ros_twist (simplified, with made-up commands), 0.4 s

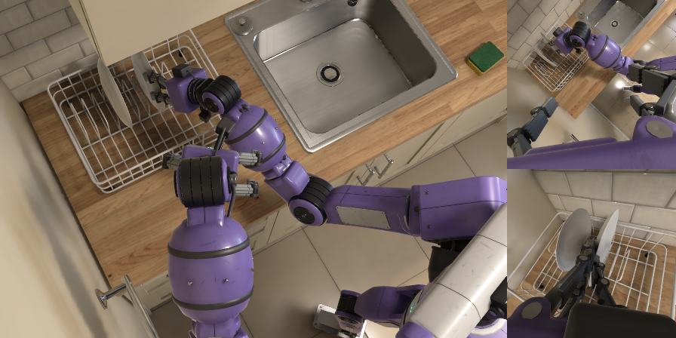R 764 -389 1111, 76 -20 -62, -47 -82 -31, 3. L 525 -118 1435, 7 -43 -90, -99 -14 -1, 128. Camera 411 237 2473, 4 -33 -94, -96 -27 6

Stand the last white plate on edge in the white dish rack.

right_twist: {linear: {x: 0.002, y: 0.001, z: -0.040}, angular: {x: 0.00, y: 0.00, z: 0.00}}
right_gripper: {position: 0.000}
left_twist: {linear: {x: 0.000, y: 0.000, z: 0.000}, angular: {x: 0.00, y: 0.00, z: 0.00}}
left_gripper: {position: 0.128}
